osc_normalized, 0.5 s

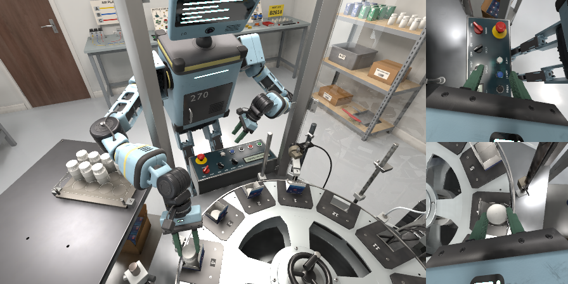R 679 -366 261, 50 -9 -86, -35 -93 -10, 40. L 279 55 232, -19 -52 -83, -94 35 -1, 56. Base. Camera 957 -418 904, -68 34 -65, 47 88 -2

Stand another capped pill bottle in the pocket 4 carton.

[0.013, 0.009, -0.218, -0.024, 0.033, -0.004, 0.44, 0.000, 0.000, 0.000, 0.000, 0.000, 0.000, -0.02, 0.000, 0.000, 0.000]
